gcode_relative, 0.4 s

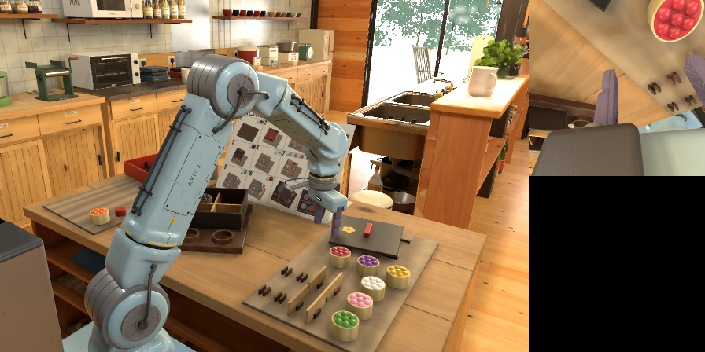R 536 -119 99, 0 0 -100, -48 -88 0, 61. Base. Camera -305 -529 563, 77 53 -36, 57 -82 2

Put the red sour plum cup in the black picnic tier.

G91 G1 X-0.3 Y-36.3 Z-14.3 A0.0 B-0.1 C-0.6 S61.0
